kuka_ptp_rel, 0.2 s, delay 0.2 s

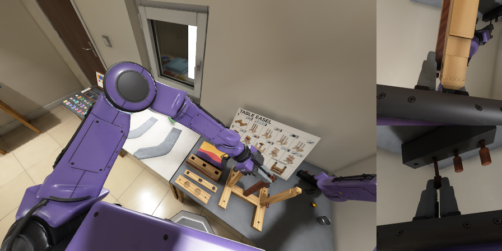R joints 108 42 -10 83 1 34 -16, 502 -645 90, 52 -55 -65, 73 69 0, 10. L joints 124 -7 48 100 65 -30 -120, 342 -227 313, -25 -83 -51, 96 -29 1, 15. Torso joints 816. Base. Camera 124 19 788, 63 15 -76, 23 -97 0

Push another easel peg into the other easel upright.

R: PTP_REL {A1 7.39, A2 -3.56, A3 -7.92, A4 5.87, A5 8.46, A6 -18.44, A7 3.02}
R: GRIP(0.0)
L: PTP_REL {A1 0.03, A2 -0.11, A3 -0.04, A4 -0.15, A5 -0.02, A6 -0.12, A7 0.19}
L: GRIP(0.3)
